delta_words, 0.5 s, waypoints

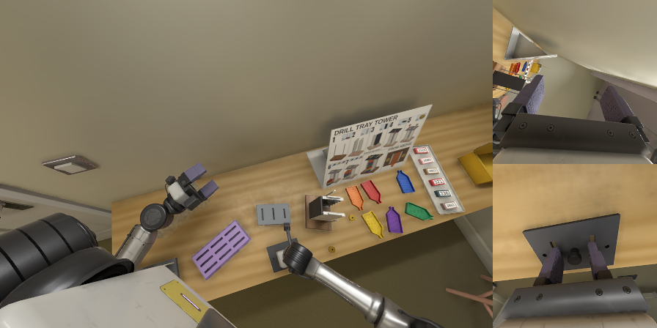R 161 840 -40, 0 100 0, 96 0 28, 42. L -120 550 184, 76 -4 65, -21 -96 18, 94. Base. Camera 867, 0 92 39, 100 0 0

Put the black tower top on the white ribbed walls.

R down 2 tipaway 0 close 42 L right 0 B500500500
